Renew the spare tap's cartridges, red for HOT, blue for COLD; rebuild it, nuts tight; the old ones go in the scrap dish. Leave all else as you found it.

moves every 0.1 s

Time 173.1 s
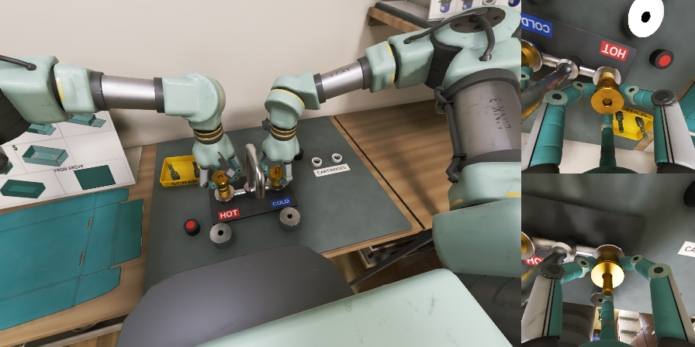C550 R514616345498600498600502491038t500473646i523513646m476513645e579530334 L475609334500600500453500412038t500526645i523486646m476485646e414532303 E486551

hold
R500499499
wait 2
L500500499
L500502499
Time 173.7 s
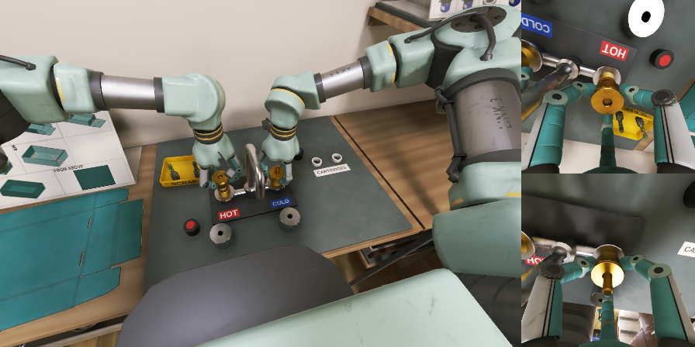C550 R514616345498600498600502491038t500473646i523513646m476513646e579530333 L475609334500600500453500412038t500526645i523486646m476485646e414532302 E486551

L500504499
L500505498
L500505498
Rt500527487i468481480m532483481 L500505498
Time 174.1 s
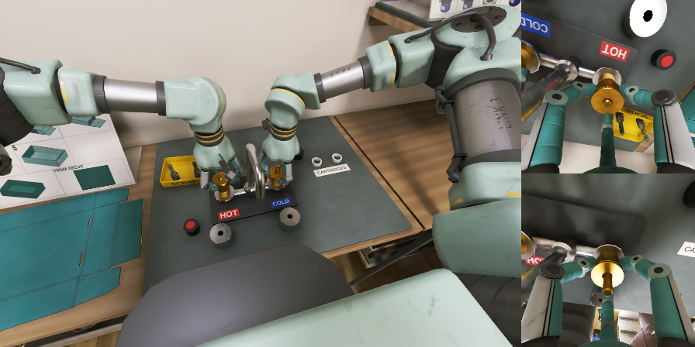C550 R514616345498600498600502491038t500473646i523513646m476513646e579530333 L475610334500600500453500412038t500526645i523486646m476485646e414533303 E486551

L500505499
L500505499
L500505499
L500504499
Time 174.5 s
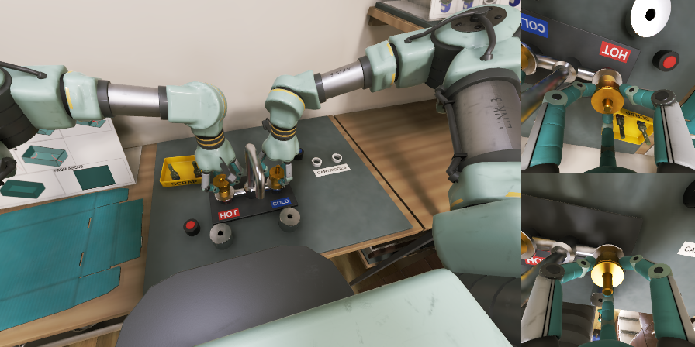C550 R514616345498600498600502491038t500473646i523513646m476513645e579530333 L475613334500600500453500412038t500526645i523486646m476485646e414535303 E486551

L500505499
L500505499
L500505499
L500505499
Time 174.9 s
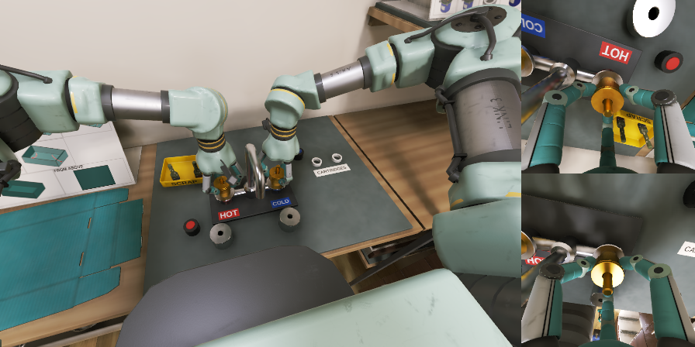C550 R514616345498600498600502491038t500473646i523513646m476513645e579530333 L475615334500600500453500412038t500526645i523486646m476485646e415536303 E486551

L500504499
hold
hold
hold
R500500499500503500500t500530484i464479475m535481476 L499500498500503500500t500473486i463519476m536520475
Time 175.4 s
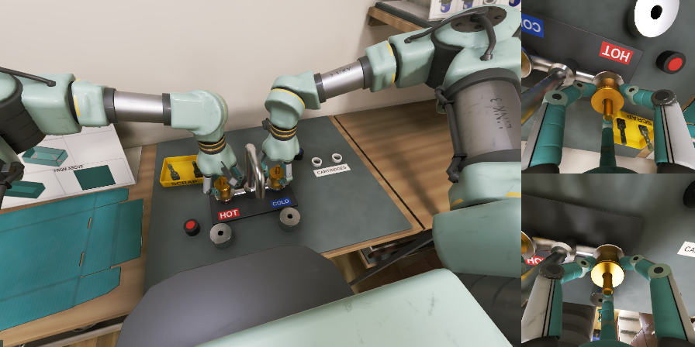C550 R514616345498600498600502491038t500473646i523513646m476513645e579530333 L475616334500600500453500412038t500526645i523486646m476485646e415537304 E486551

R500500499499520500500t500531483i464478474m536480475 L499500498500520500500i462519475m537521474
R500500499499540499500 L499500498500540500500t500472486
R500500499498556499500i463479474m536480475 L499500499500556500500i463520475
R500500499498563498500 L500500499500562500500
